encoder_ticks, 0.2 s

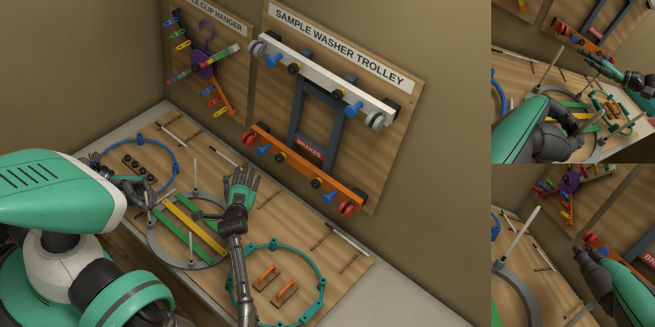R joints 43 38 -51 110 27 -43 28, 552 -22 940, 38 25 -89, 73 51 45, 30, tips 55 104 75, 27 143 97, 4 153 102, -18 144 98, -40 122 85. L joints -15 16 18 126 86 -75 18, 348 145 944, -19 -92 -34, -98 17 9, 0, tips 19 -41 124, 24 -52 124, 7 -57 125, -10 -42 56, -22 -42 51. Torso joints 274. Base. Camera -186 -659 2204, 51 43 -75, 69 -73 6
2538,2481,1467,3301,2358,1556,2367,30,55,104,75,27,143,97,4,153,102,-18,144,98,-40,122,85,1873,2235,2253,3483,3032,1190,2253,0,19,-41,124,24,-52,124,7,-57,125,-10,-42,56,-22,-42,51,274,0,0,2048

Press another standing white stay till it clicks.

2535,2480,1468,3301,2353,1560,2369,30,56,103,75,27,143,97,4,153,102,-18,144,97,-39,122,85,1877,2241,2258,3489,3031,1185,2270,0,16,-59,116,22,-46,122,6,-45,119,-10,-43,56,-21,-41,52,273,0,0,2048
